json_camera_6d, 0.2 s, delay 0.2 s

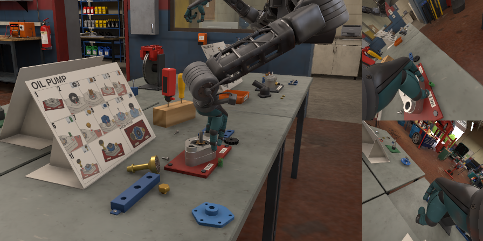R 71 -517 1812, -1 96 30, -100 -3 4, 13, tips 17 27 107, 17 67 108, 6 43 74, -10 41 66. L 101 66 957, -1 96 29, -41 26 -87, 15, tips 15 -26 124, 15 -68 125, 7 -44 74, -10 -40 66. Base. Camera 417, 1 -96 -29
{"right": {"position": [0.071, -0.517, 1.812], "rotation": [-0.045, 0.294, -0.955, -0.999, -0.027, 0.038], "gripper": 0.013, "thumb": [0.017, 0.027, 0.107], "index": [0.017, 0.067, 0.108], "middle": [0.006, 0.043, 0.074], "ring": [-0.010, 0.041, 0.066]}, "left": {"position": [0.101, 0.066, 0.957], "rotation": [0.913, 0.130, -0.387, -0.408, 0.262, -0.875], "gripper": 0.015, "thumb": [0.015, -0.026, 0.124], "index": [0.015, -0.068, 0.125], "middle": [0.007, -0.044, 0.074], "ring": [-0.010, -0.040, 0.066]}, "base": [0.000, 0.000, 0.000]}

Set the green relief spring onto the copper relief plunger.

{"right": {"position": [0.071, -0.517, 1.812], "rotation": [-0.045, 0.294, -0.955, -0.999, -0.027, 0.038], "gripper": 0.013, "thumb": [0.017, 0.027, 0.107], "index": [0.017, 0.067, 0.108], "middle": [0.006, 0.043, 0.074], "ring": [-0.010, 0.041, 0.066]}, "left": {"position": [0.111, 0.079, 0.972], "rotation": [0.914, 0.128, -0.385, -0.406, 0.259, -0.876], "gripper": 0.015, "thumb": [0.015, -0.025, 0.124], "index": [0.015, -0.068, 0.125], "middle": [0.006, -0.044, 0.073], "ring": [-0.010, -0.040, 0.066]}, "base": [0.000, 0.000, 0.000]}
